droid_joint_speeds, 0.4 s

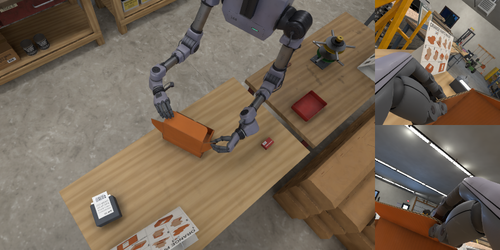R joints 18 5 84 97 -54 -67, 604 -64 1068, 38 80 -46, 45 27 85, 0, tips 15 42 124, 21 55 125, 5 53 126, -11 51 121, -29 49 110. L joints 1 5 97 52 -27 34, 581 190 1004, 51 -82 -24, -85 -53 0, 0, tips 15 -39 124, 21 -53 125, 5 -52 124, -11 -50 121, -29 -49 110. Torso joints 589. Base. Camera 1067 305 2190, -38 -22 -90, -58 81 5

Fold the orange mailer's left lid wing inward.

[0.00, 0.00, 0.00, 0.00, 0.00, 0.00, 1.00, 0.000, 0.000, 0.000, 0.000, 0.000, 0.000, 0.000, 0.000, 0.000, 0.000, 0.000, 0.000, 0.000, 0.000, 0.000, -0.13, -0.35, 0.08, -0.42, 0.19, 0.11, 1.00, 0.000, 0.000, 0.000, 0.000, 0.000, 0.000, 0.000, 0.000, 0.000, 0.001, -0.004, 0.003, 0.000, 0.003, -0.003, 0.000, 0.000, 0.000, 0.000]
